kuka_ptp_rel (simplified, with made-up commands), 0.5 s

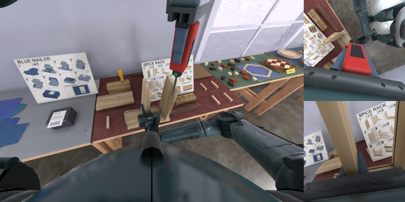R joints 53 15 -110 96 -44 -78 -62, 479 43 937, 96 29 -4, 28 -95 -13, 16. L joints 126 0 -88 76 125 -100 140, 371 -74 1289, 0 0 -100, -87 49 0, 42. Torso joints 479. Base. Head 0 49. Camera 109 0 1404, 66 0 -75, 0 -100 0

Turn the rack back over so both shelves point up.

R: PTP_REL {A1 -1.86, A2 -2.74, A3 -3.02, A4 -7.31, A5 -1.55, A6 0.02, A7 0.67}
R: GRIP(0.0)
L: PTP_REL {A1 -0.03, A2 -0.11, A3 -0.03, A4 -0.29, A5 -0.02, A6 -0.09, A7 -0.17}
L: GRIP(31.7)
